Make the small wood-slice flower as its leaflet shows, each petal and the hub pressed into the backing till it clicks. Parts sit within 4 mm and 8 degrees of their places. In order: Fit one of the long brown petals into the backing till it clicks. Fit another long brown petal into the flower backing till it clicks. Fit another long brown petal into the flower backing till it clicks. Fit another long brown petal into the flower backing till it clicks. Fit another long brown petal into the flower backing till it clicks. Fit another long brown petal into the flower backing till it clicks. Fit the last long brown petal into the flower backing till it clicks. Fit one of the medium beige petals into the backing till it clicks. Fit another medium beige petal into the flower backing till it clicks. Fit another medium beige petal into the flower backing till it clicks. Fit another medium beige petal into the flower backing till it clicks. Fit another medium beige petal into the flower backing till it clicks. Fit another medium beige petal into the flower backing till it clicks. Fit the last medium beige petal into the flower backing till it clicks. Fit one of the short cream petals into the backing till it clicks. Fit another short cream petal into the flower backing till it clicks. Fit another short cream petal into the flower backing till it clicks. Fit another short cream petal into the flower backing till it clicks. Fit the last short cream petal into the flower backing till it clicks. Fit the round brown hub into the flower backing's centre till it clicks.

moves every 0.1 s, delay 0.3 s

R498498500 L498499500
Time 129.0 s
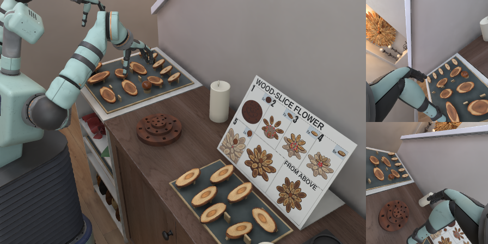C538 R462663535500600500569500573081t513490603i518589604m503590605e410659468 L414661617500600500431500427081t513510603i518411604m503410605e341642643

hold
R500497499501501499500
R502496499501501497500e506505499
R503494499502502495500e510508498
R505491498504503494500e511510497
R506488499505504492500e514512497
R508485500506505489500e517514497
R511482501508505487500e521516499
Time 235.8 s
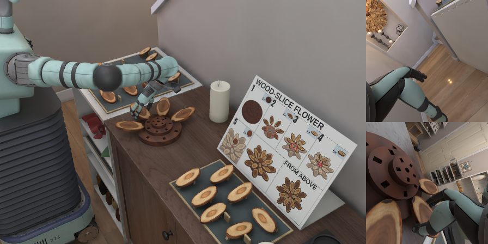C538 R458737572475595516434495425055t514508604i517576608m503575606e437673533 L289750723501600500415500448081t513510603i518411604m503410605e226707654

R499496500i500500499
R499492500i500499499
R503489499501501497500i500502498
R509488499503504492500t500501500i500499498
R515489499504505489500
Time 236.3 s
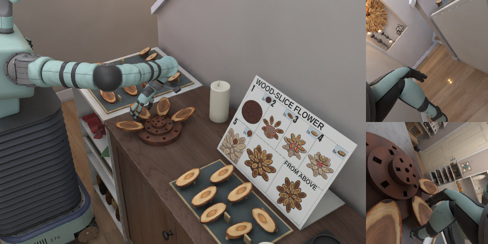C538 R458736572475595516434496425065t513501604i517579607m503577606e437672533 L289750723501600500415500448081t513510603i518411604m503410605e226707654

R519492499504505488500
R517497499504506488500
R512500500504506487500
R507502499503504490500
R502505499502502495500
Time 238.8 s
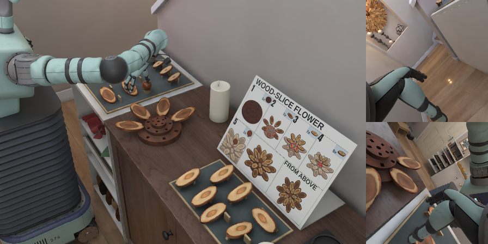C538 R450724604494599515420504440078t513494604i517582606m503586605e442674550 L289750724501600500415500448081t513510603i518411604m503410605e226707654

R491512515
R496511505500500501500
hold
R500500499
hold
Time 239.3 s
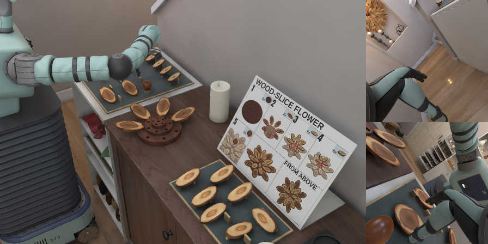C538 R441728620487599512417496444077t513494604i517581607m503586605e442681562 L289750724501600500415500448081t513510603i518411604m503410605e226707654

hold
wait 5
R499499498
hold
R500499499
hold
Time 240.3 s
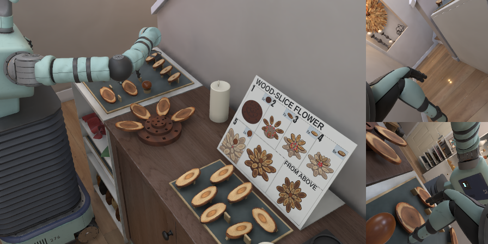C538 R441729620487598512417496444077t513494604i517581607m503586605e442682562 L289750724501600500415501448081t513510603i518411604m503410605e226707654

hold
R498508500t500503500m500497500
R496517502500501500500t500505500i500501499m500495500
R496518502t500505500i500501499m500495500
R497517502500500501500t500505500i500502499m500495500
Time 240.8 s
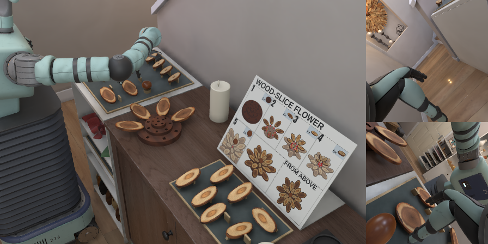C538 R441730620487598512417496444077t513494604i517581607m503585605e442683562 L289750724501600500415501448081t513510603i518411604m503410605e226707654

R498513501t500505500i500503498m500495500
R498509500t500505500i500504498m500495500
R498505499t500505500i500508498m500495500
Rt500505500m500495500
Rt500504500m500495500
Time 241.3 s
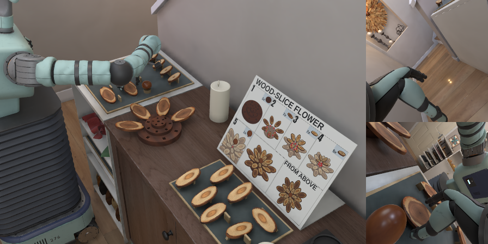C538 R440739621486598511417495445064t513502605i517579607m504578605e442688564 L289750724501600500415500448081t513510603i518411604m503410605e226707654

Rt500504500m500495500
Rt500504500m500495500
Rt499500500m500498500
Rt500509500i500494502m500497500
Rt501520498i500487503m500494499
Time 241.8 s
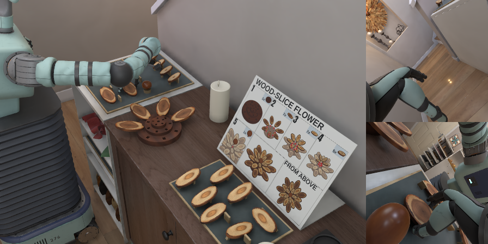C538 R439740621486598511417495445059t513507605i517587605m504571605e442689564 L289750724501600500415500448081t513510603i518411604m503410605e226707654

Rt502528495i500482503m500491498
Rt501524495i500486502m500489498
Rt501523494i500488500m501483496
Rm501482496
hold
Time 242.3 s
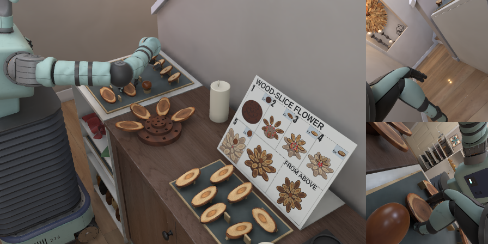C538 R439740621486598511417495445049t514513605i517576608m503573606e442689564 L289750724501600500415500448081t513510603i518411604m503410605e226707654

Rt500524494i500491500
R499497499
R499489499
R500479499
R500468498
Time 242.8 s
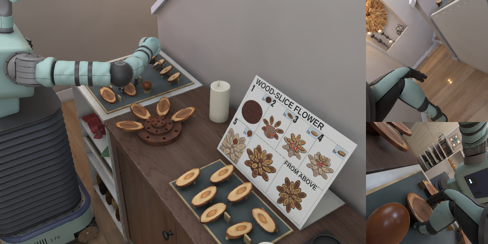C538 R439740621486598511417495445048t514513604i518574607m503572605e442689564 L289750724501600500415500448081t513510603i518411604m503410605e226707654

R501461495500500499500
R507463482498501497500
R514471467496503496500
R518483458495504495500
R521494453494504495500
